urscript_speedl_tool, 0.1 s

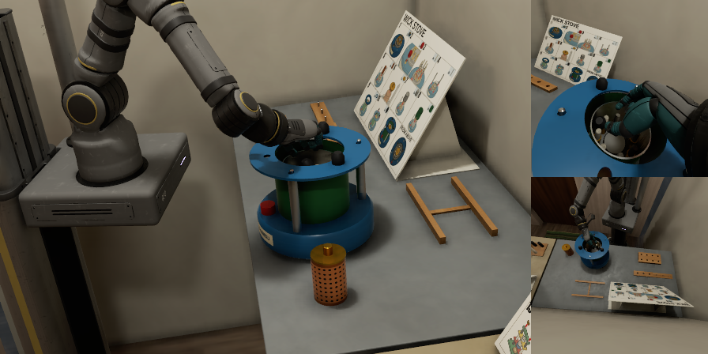R 17 561 1171, 4 84 54, 99 -12 11, 17, tips 13 19 104, 13 60 105, 5 37 63. Base. Camera 734, -5 46 89, 99 10 0

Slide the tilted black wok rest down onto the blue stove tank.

speedl(in_tool([0.000, 0.000, 0.015, 0.00, 0.00, 0.00]), a=5)
rq_move(202)
set_thumb([0.000, 0.000, 0.000])
set_index([0.000, 0.000, 0.000])
set_middle([0.000, 0.000, 0.000])
set_base([0.000, 0.000, 0.00])
